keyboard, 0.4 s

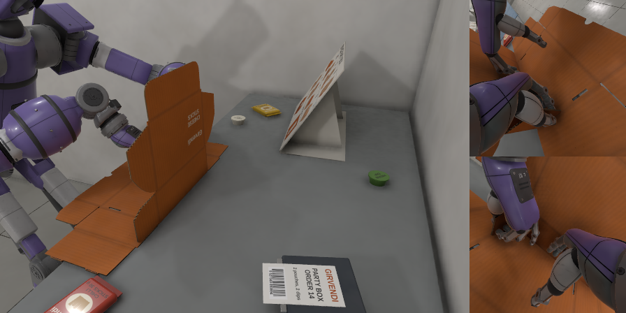R -196 442 723, 8 100 -2, 97 -8 -22, 88, tips 15 -4 125, 21 99 126, 4 98 126, -13 98 122. L -126 468 834, 29 95 14, 31 -23 92, 0, tips 15 -34 126, 24 -46 119, 6 -48 114, -19 -118 119. Base. Camera 1336, 0 47 88, 100 0 0

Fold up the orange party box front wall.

R> a26 r15 w14 k4 q1 l15 z8 index 0 1 -1 ring 0 4 0 L> middle 0 -1 -1
